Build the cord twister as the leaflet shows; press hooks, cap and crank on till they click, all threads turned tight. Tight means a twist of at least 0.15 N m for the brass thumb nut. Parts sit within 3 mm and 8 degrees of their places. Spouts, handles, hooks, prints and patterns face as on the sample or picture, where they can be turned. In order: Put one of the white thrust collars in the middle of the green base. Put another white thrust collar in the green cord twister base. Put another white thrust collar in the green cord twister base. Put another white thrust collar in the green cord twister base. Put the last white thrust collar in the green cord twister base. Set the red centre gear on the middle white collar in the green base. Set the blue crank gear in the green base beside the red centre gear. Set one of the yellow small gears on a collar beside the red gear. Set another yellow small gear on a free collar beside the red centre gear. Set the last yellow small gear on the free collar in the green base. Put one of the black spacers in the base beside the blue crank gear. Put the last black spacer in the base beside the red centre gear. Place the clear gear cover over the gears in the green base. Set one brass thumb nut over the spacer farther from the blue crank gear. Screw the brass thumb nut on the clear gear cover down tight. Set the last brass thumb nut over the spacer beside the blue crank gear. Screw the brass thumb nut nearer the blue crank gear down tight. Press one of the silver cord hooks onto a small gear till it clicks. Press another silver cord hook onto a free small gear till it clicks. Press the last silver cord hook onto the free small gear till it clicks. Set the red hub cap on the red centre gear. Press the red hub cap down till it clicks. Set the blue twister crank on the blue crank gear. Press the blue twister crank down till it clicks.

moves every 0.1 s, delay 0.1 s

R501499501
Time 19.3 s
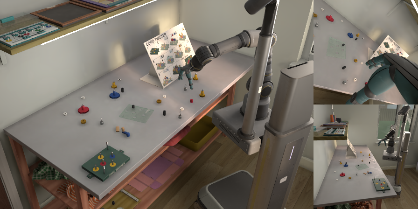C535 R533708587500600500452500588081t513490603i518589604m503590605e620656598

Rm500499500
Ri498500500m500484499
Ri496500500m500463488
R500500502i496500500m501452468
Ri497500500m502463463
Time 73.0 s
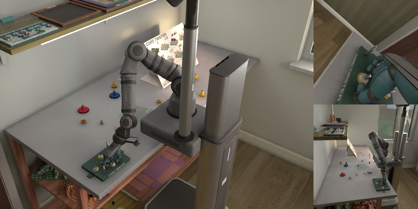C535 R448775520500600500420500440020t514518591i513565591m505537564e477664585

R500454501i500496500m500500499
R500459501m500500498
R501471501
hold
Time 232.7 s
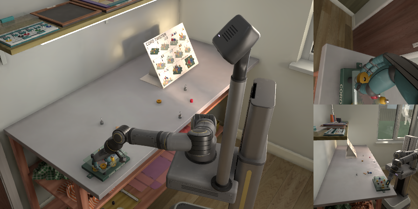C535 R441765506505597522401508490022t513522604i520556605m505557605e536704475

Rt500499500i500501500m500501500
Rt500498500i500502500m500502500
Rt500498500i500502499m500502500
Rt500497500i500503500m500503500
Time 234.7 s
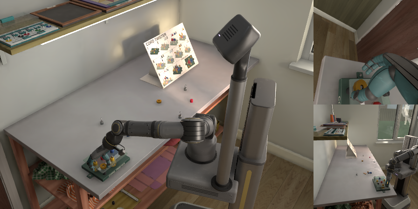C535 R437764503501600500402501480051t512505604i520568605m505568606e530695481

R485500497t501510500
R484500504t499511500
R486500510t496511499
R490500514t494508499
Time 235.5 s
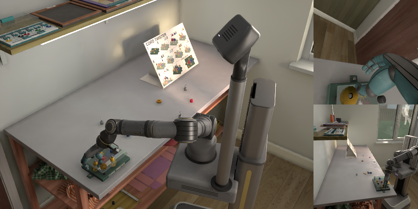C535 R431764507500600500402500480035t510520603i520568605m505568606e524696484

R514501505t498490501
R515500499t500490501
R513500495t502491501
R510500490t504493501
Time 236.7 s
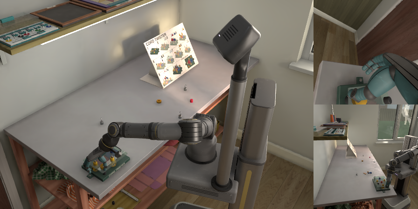C535 R432765501501600500402501480048t520507604i520568605m505568606e527696482

R493500516t494508500
R499500518e494501503
R504500518t490500501
R510501515t489494501
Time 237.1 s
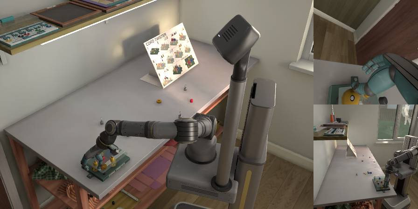C535 R431764506501600500402501481033t517522603i520568605m505568606e524697483

R514501509t490490501
R516501503t494487501
R514500497t498487500
R512500492t502489500
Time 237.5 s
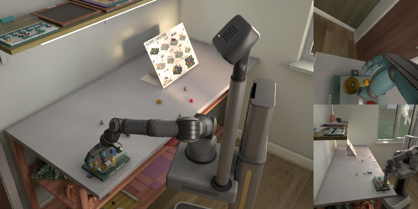C535 R435765508500600500402501480042t506513604i520568605m505568606e527695483

R507500489t504492500
R502500487t506495500
R496500488t506498500
R492500489t506501501
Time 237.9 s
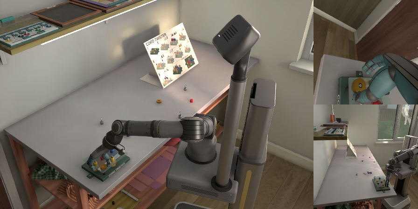C535 R437765504501600500402501480052t509503604i520568605m505568606e530695482

R488500493t506505501
R485500498t504507501
R485500505t502510500
R487500511t499511500e487505502
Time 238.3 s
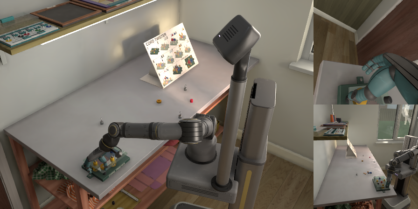C535 R433765501501600500402501480052t519504605i520568605m505568606e527696482

R491500515t495511500
R496500518t493509500
R502501519t489506500
R508501517t487499500
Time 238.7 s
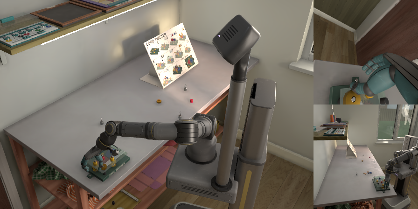C535 R431765505501600500402501481035t519521604i520568605m505568606e524697483

R512501511t489493500
R515501505t492489500
R515501499t497488501
R513500494t500489501
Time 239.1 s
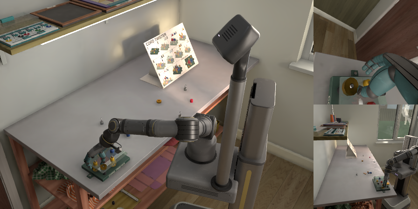C535 R435765508500600500402500480039t506516603i520568605m505568606e527695483

R509500490t503490501
R505500487t506493501
R499500487t507497500
R494500488t508500500e500507495
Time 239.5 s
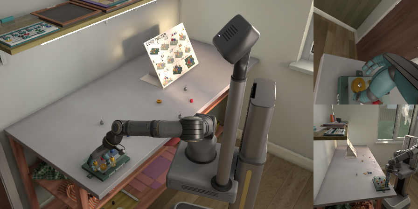C535 R437765504501600500402501480051t508505604i520568605m505568606e530694482

R492500489t507503500
R495500489t506506501
R502500493t503508501
R510500502t501507500
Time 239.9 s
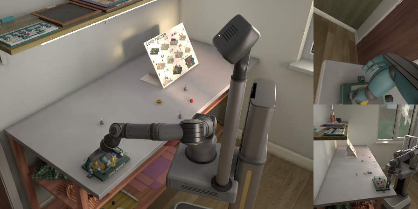C535 R435765500501600500402501480048t515508605i520568605m505568606e530696481

R514500512t498504500
R512500520
R508500519t498500500
hold
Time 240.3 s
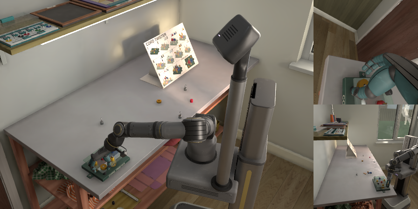C535 R439765505500600500402500480044t513511605i520568605m505568606e532694482

R501499506
hold
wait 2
R495500501
R491499499
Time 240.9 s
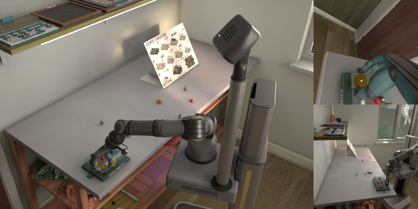C535 R439765506500600500402501480044t513511605i520568605m505568606e531693482

R491499497
R495499495
R496500493
R494500490t500505500e500506496
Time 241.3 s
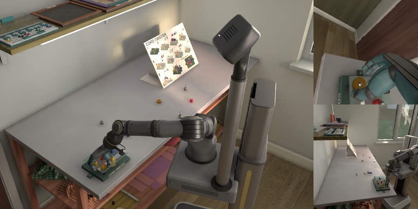C535 R437765505501600500402501480048t512507605i520568605m505568606e530694482

R491500491e497508496
R488500493t501508500
R486500498t500510500
R485500503t498511499
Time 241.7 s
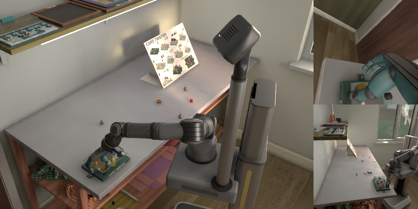C535 R434765501501600500402501480050t516506605i520568605m505568606e529696481

R487500509t496512499
R489499512t494508499
R489500511t492505499
R489500506t490501500
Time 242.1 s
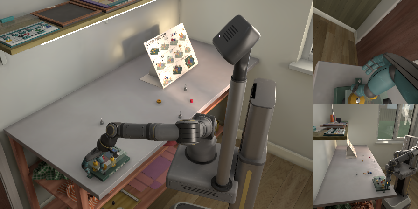C535 R431765503501600500402501481038t519518604i520568605m505568606e525697482

R496501496t490497500
R505500487t498494501
R515499485t502494501
R521499491e522496493
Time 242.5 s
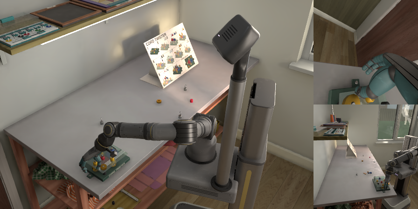C535 R430765501501600500402501480040t509516604i520568605m505568606e526697482

R524500500t503494500
R523500509t502495500
R517499517
R511499521t500499500
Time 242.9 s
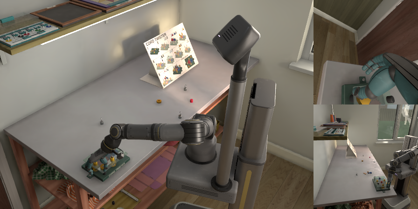C535 R438765502500600500402500480045t513510604i520568605m505568606e532695481

R505499517
Rt499501500
hold
R500500502
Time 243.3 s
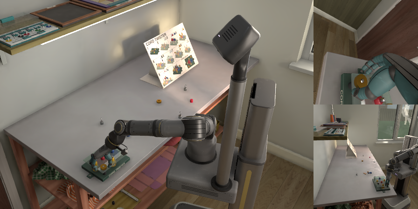C535 R439765506500600500402501480045t513511604i520568605m505568606e531693482

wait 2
R503499501
R505499502500499500500
R505499502500492500500
R503499502500483500500e491494508
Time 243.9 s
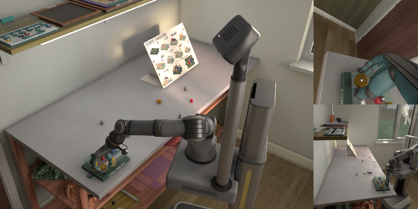C535 R440765506500600500402501480044t513511604i520568605m505568606e532693483

R501500501500471500500
R500499501499461500500
R500500501499454500500e466495523
R499499502499452500500
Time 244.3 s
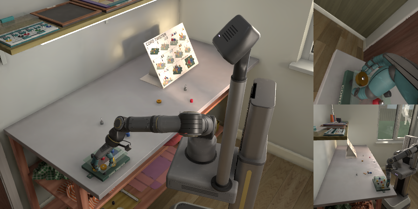C535 R441765506501600501414501448044t513511604i520568605m505568606e524690489

R500499501499451500500
R500499501499451500500e464509522
R500499501499451500500
R500500501500451500500
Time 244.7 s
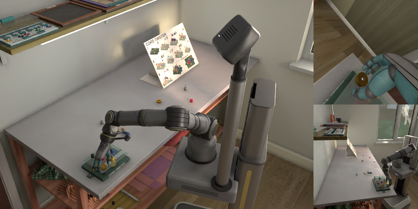C535 R441765506500600500456500410044t513511604i520568605m505568606e512692496

R500500501500452500500e469518518
R500500501500452500500
R500500502499452499500
R500500501499451499500e477517520
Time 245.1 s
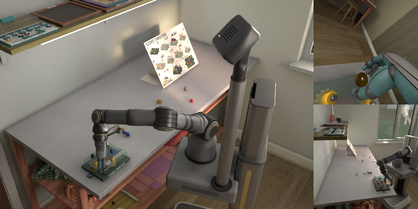C535 R441765506500600501511501401044t513511604i520568605m505568606e502698502

R501500501499451499500e479512525
R500499501500453500500e482507527
R500499501500460500500e486505524
R499498501500469501500e489504519
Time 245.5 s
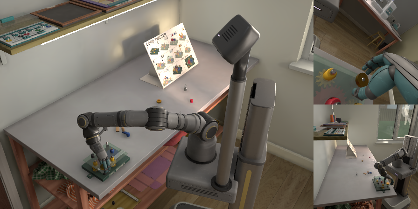C535 R441765506501600500567500426044t513511604i520568605m505568606e496701510

R500499501500481500500
hold
hold
hold
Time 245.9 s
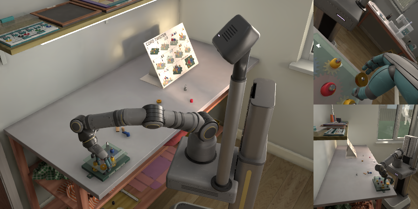C535 R441765506500600501578500438044t513511604i520568605m505568606e494703513

Rt500503500i500497500m500497499
Rt500505500i500495500m500494499
Ri500495500m500495500
Rt500504500i500495500m500495500
Rt500504500i500496500m500496500
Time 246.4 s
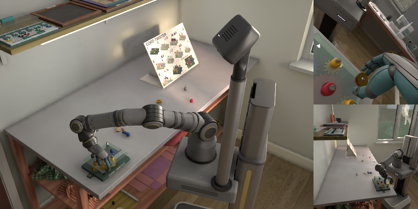C535 R441765506501600501578500438036t513515604i520563605m505563605e494702512

Rt500504500i500496500m500495500
Rt500504500i500496500m500495500
Rt500504500i500496500m500495500
Rt500504500i500496500m500495500
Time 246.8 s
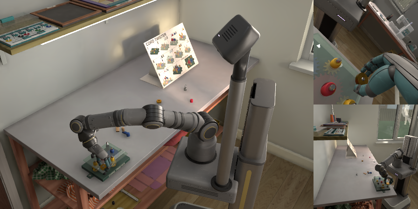C535 R441765506501600501578500438027t513519605i520559605m505558605e494702512

Rt500499500i500496500m501500500
Ri500496500
Rt501513497i500496499m500494498
Rt502525492i499490496m499488495
Rt502525492i498490496m499487495
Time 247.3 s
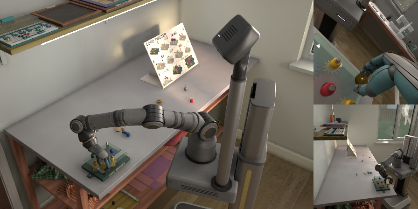C535 R441765506500600501578500438022t513521604i520555605m505556605e494702512

Ri498489496
hold
R500499501499501500500
R500499501499509500500e503492505
R500499501500518500500
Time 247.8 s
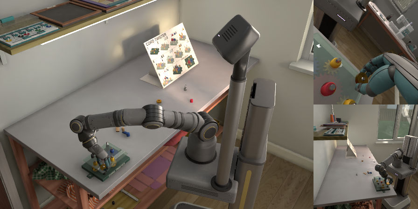C535 R441765506501600500575500434021t512522604i520555605m505556605e494702513

R500499501500532500500
R500499501500543500500t504526490i498487496m500487494
R500499501500550501500t505529489i498486496m500485494
R500499501500553500500t506531487i498484495m499483493
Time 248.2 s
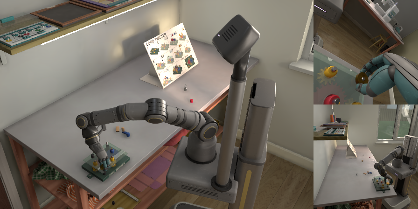C535 R441765506500600500543500410021t510522604i520555605m506556605e499694514

R500499501500553500500t508531487
R499499501500553500500e531470494
R499499501500553500500t511531487m499483492
R499499501501552500500
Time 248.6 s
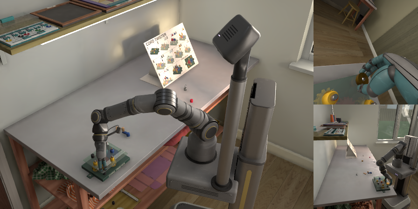C535 R441765506501600500476500403020t507523604i521553605m505556605e509683513

R499499502500546500500
R499499502501536501500t514532486
R497499503500523501500
Rt515531486i497489495m499481491
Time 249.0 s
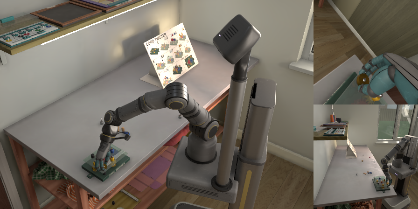C535 R442765505501600499442500419018t506523603i521551604m506557605e518677512

hold
Rt517531486
hold
hold
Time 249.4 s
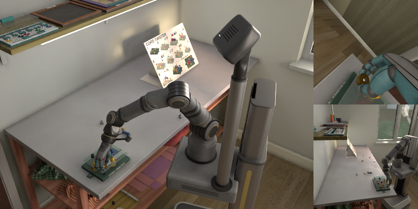C535 R442765505501600499440500420018t506523603i521551604m506557605e518677513

Rt510517495i498494498m499489496
R497499504501501500500t499500500i500499500m500499500
Rt499499500i500501500m500501500
Rt500498500i500501500m499501500
Rt501498500i499502500m499501500
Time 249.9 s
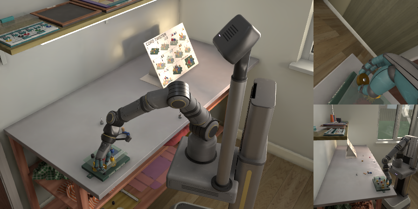C535 R442765506501600500440500420022t505522604i522553605m507560606e518677512

R497499503t501497500i499503500m500502500
Rt503492500i499510500m500507499
Rt505491501i499514500m499510499
Rt505493501i498514500m499507499
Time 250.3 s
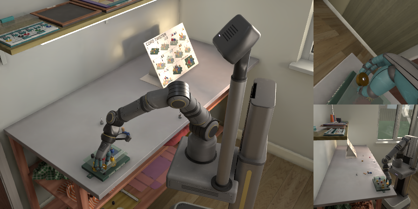C535 R441765506501600500439500421032t507517604i521559605m506564606e518677512

Rt504497501i499507500m499501500
Ri499501500
Rt502500500i500498500
R500494501e503500498
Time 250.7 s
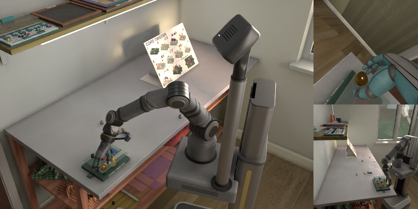C535 R441765506501600500439500420043t512512605i520568605m505567605e518677512

R500484501e507497500
R504475511500501500500e514491506
R511470528500504500500e520485516
R519475545500507500500e523482523
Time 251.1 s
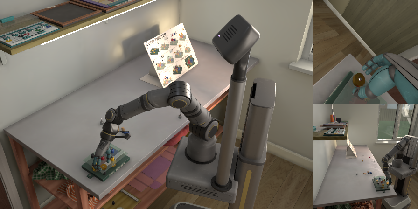C535 R441760508500600500439501421042t513512605i520567605m505567605e522674514

R524484557500510500500e523483526
R526492563500511500500e519486526
R527497565500511500500e516489524
R527499565500511500500e514492522
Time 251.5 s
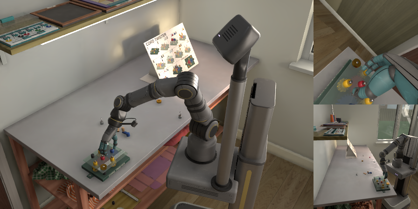C535 R450754529500600500430500429042t513512605i520567605m505567605e529669523

R528500565500511500500e511494520
R527500565500511499500e507497517
R528500565501511499500e502498514
R527500565501511499500e496501510
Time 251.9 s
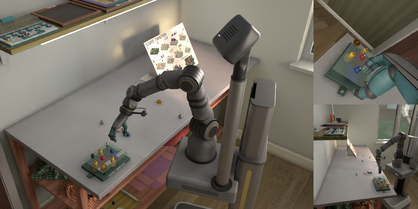C535 R458754548500600500422500437042t513512605i520567605m505567605e532668529

R527500565501511500500e490503508
R527500566500511500500e483506508
R527500565500511500500e478508510
R527500565500511500500e474510514
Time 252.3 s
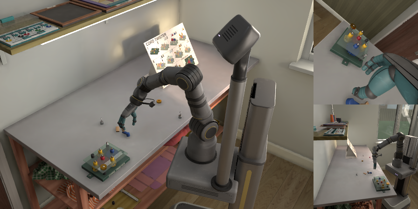C535 R467754570500600500415500448042t513512605i520567605m505567605e527669532

R527500565501511500500e473512518
R527500565501511500500e473514524
R527500565500511500500e474516529
R527500565500511500500e477518534
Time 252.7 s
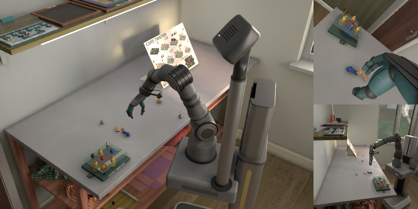C535 R476754592500600501409500459042t513512605i520567605m505567605e518674539

R527500565500511500500e481520538
R528500565501512500500e485522541
R528500565501512500500
R528500565501512500500
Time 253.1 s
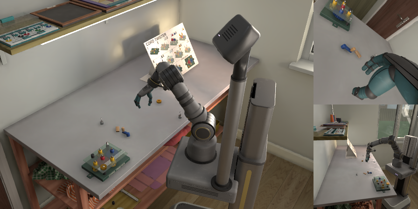C535 R485754614500600500404500471042t513512605i520567605m505567605e512681553

R527500565500511500500
R527502565500511500500
R527504564501511500500e509532549
R526513560501510500500
